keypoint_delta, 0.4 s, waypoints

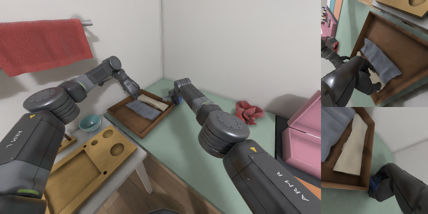R 87 466 577, 26 95 15, -49 0 87, 19, tips 14 22 124, 15 70 125, 7 43 74, -10 40 66, -22 39 60. L -190 400 565, -3 86 51, -72 -37 58, 21, tips 15 -22 124, 15 -72 126, 7 -44 75, -10 -40 66, -21 -39 60. Base. Head 12 32. Camera 1261, -2 66 75, 100 3 0

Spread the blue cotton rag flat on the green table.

R501503500494499509505499491t501507500i501492500m500500500r500500500l500500500 L500500500503502498496499503t500500500i500500500m500500500r500500500l500500500 B500500500
